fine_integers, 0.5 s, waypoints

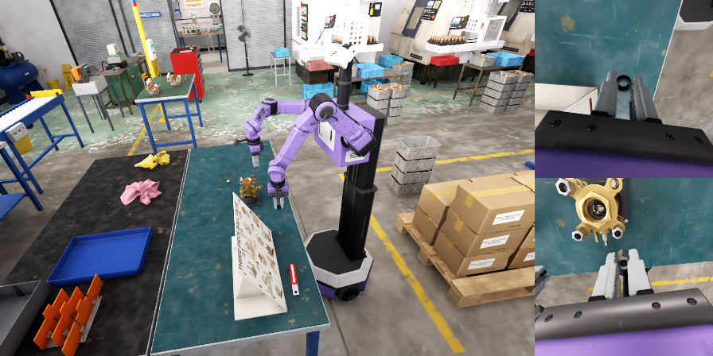R 514 -27 217, -1 0 -100, -4 -100 0, 16. L 460 211 101, 0 0 -100, -98 21 0, 21. Base. Camera 734 1254 982, -18 -81 -55, -97 25 -6
51372,-2685,21696,31375,-679,-95,1623,46035,21105,10132,-19686,24448,17,2058,0,0,0

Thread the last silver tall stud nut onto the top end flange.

59774,-3439,19137,30916,5692,-5,0,46061,21115,10138,-19695,24458,13,1087,0,0,-1
